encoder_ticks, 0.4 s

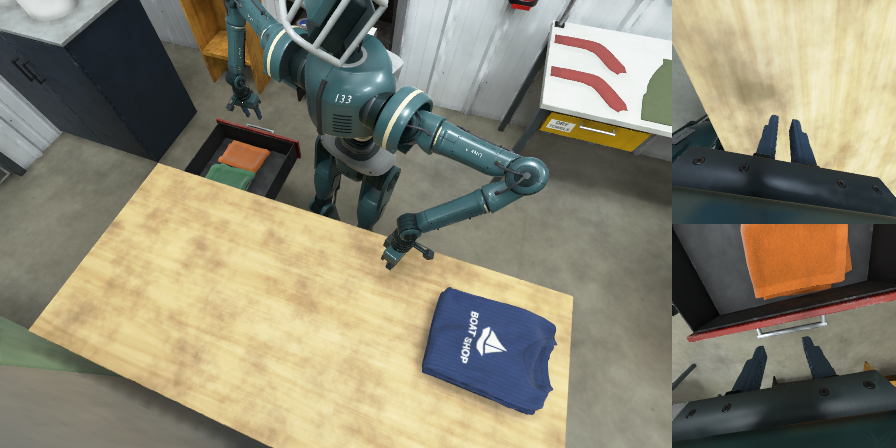R joints 49 111 -119 109 -98 28 -22, 50 -539 839, -12 2 -99, 34 -94 -6, 51. L joints 43 100 -84 135 -125 51 139, 257 378 921, 17 0 -98, 98 0 17, 17. Torso joints 495. Base. Camera 652 517 1936, -34 -32 -88, -65 76 -3
2602,3316,690,3288,929,2367,1801,51,2540,3180,1095,3587,630,2623,3626,17,495,0,0,2048

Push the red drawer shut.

2572,3250,600,3201,990,2257,1747,51,2541,3180,1096,3588,631,2625,3626,17,494,0,0,2048
